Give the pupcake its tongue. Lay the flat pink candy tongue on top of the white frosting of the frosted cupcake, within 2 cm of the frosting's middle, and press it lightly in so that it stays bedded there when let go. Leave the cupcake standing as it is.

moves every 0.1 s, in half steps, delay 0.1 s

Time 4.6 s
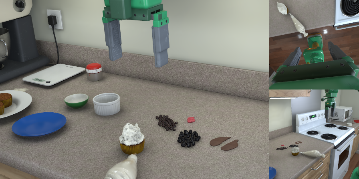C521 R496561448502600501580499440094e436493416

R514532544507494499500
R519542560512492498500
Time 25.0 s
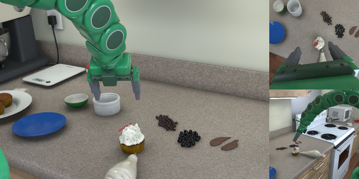C521 R481606520506588546599500486094e440514441

hold
hold
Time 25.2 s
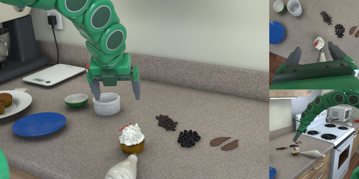C521 R481606520506589546599500486094e440514441

hold
hold
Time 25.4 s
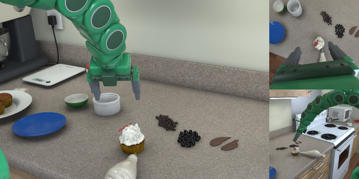C521 R481606520506589546599500486094e440514441

done
